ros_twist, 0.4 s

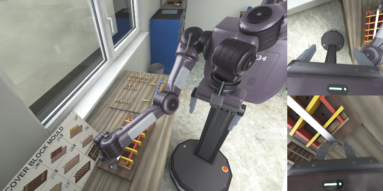R 577 -359 92, 0 0 -100, 42 91 0, 49. L 376 -24 479, 0 0 -100, 0 -100 0, 110. Base. Camera 735 6 854, -58 -48 -66, -60 80 -5

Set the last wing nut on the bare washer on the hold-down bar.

right_twist: {linear: {x: -0.001, y: -0.002, z: 0.026}, angular: {x: 0.00, y: 0.00, z: 0.00}}
right_gripper: {position: 0.054}
left_twist: {linear: {x: -0.001, y: 0.000, z: 0.000}, angular: {x: 0.00, y: 0.00, z: 0.00}}
left_gripper: {position: 0.110}
cmd_vel: {linear: {x: 0.000, y: 0.000}, angular: {z: 0.000}}
